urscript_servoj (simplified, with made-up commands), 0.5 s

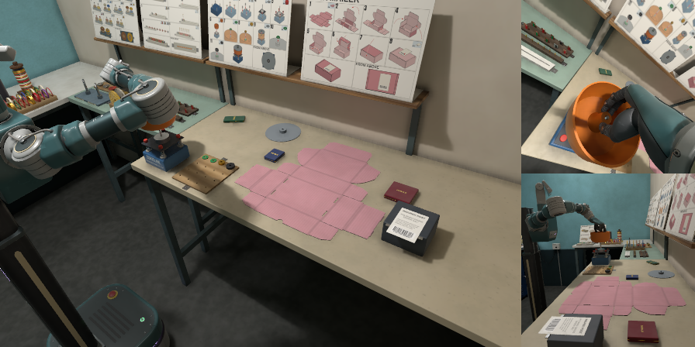R joints 109 39 -96 119 68 -84 87, 517 -46 225, 2 2 -100, 100 -9 2, 19, tips 15 29 124, 24 61 125, 6 64 125, -10 42 56, -22 42 51. Torso joints 655. Base. Camera -202 -1170 834, 60 53 -60, 61 -79 -9
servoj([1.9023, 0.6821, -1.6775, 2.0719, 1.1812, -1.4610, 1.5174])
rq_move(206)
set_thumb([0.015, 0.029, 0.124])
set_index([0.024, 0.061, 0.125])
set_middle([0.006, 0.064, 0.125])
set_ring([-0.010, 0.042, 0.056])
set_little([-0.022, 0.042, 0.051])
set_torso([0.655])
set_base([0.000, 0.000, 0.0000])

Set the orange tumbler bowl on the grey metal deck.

servoj([1.8132, 0.6820, -1.7375, 2.1020, 1.0544, -1.4187, 1.5824])
rq_move(244)
set_thumb([0.016, 0.047, 0.118])
set_index([0.022, 0.053, 0.122])
set_middle([0.006, 0.053, 0.121])
set_little([-0.021, 0.041, 0.051])
set_base([0.000, 0.000, -0.0001])
